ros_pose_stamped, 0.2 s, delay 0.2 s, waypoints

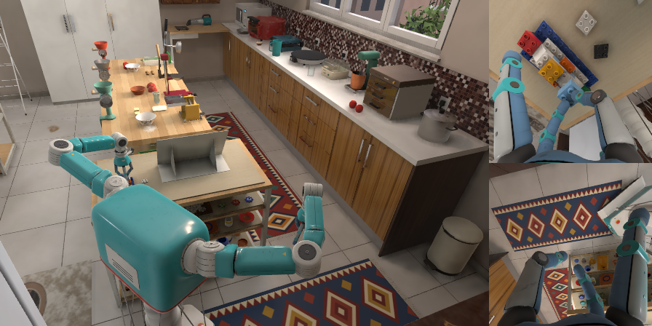R 480 -393 200, 1 1 -100, -7 100 1, 17, tips 0 -16 123, 95 0 110, 0 15 123, -96 0 108. L 269 593 130, -3 1 -100, 90 -44 -3, 9, tips 0 11 122, 87 0 116, 0 -11 122, -87 0 116. Base. Camera -467 -779 1202, 66 50 -56, 63 -78 4
right_pose: {position: {x: 0.4801, y: -0.3933, z: 0.2005}, orientation: {x: -0.034, y: 0.999, z: 0.003, w: 0.004}}
right_gripper: {position: 0.0175}
right_thumb: {thumb_x: 0.0000, thumb_y: -0.0155, thumb_z: 0.1234}
right_index: {index_x: 0.0948, index_y: 0.0000, index_z: 0.1099}
right_middle: {middle_x: 0.0000, middle_y: 0.0154, middle_z: 0.1233}
right_ring: {ring_x: -0.0960, ring_y: 0.0000, ring_z: 0.1083}
left_pose: {position: {x: 0.2688, y: 0.5929, z: 0.1301}, orientation: {x: -0.850, y: -0.527, z: 0.008, w: 0.011}}
left_gripper: {position: 0.0087}
left_thumb: {thumb_x: 0.0000, thumb_y: 0.0110, thumb_z: 0.1221}
left_index: {index_x: 0.0870, index_y: 0.0000, index_z: 0.1157}
left_middle: {middle_x: 0.0000, middle_y: -0.0110, middle_z: 0.1224}
left_ring: {ring_x: -0.0868, ring_y: 0.0000, ring_z: 0.1155}
base: {forward: 0.0000, left: 0.0000, turn_left: 0.000}

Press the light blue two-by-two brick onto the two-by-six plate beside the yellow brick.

right_pose: {position: {x: 0.4802, y: -0.3933, z: 0.2005}, orientation: {x: -0.036, y: 0.999, z: 0.000, w: 0.005}}
right_gripper: {position: 0.0184}
right_thumb: {thumb_x: 0.0000, thumb_y: -0.0161, thumb_z: 0.1228}
right_index: {index_x: 0.0971, index_y: 0.0000, index_z: 0.1076}
right_middle: {middle_x: 0.0000, middle_y: 0.0157, middle_z: 0.1227}
right_ring: {ring_x: -0.0958, ring_y: 0.0000, ring_z: 0.1086}
left_pose: {position: {x: 0.2660, y: 0.5931, z: 0.1295}, orientation: {x: -0.852, y: -0.523, z: 0.003, w: -0.001}}
left_gripper: {position: 0.0054}
left_thumb: {thumb_x: 0.0000, thumb_y: 0.0103, thumb_z: 0.1215}
left_index: {index_x: 0.0869, index_y: 0.0000, index_z: 0.1159}
left_middle: {middle_x: 0.0000, middle_y: -0.0093, middle_z: 0.1210}
left_ring: {ring_x: -0.0872, ring_y: 0.0000, ring_z: 0.1157}
base: {forward: -0.0001, left: 0.0000, turn_left: 0.000}
